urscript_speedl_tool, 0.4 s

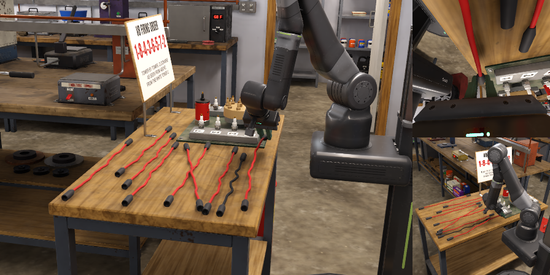R 210 517 1678, 25 76 60, -92 0 38, 16. Base. Camera 576, 0 30 95, 100 -2 0

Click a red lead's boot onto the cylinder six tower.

speedl(in_tool([-0.169, 0.020, 0.057, 0.63, 0.73, 0.96]), a=5)
rq_move(255)
set_base([0.000, 0.000, 0.000])
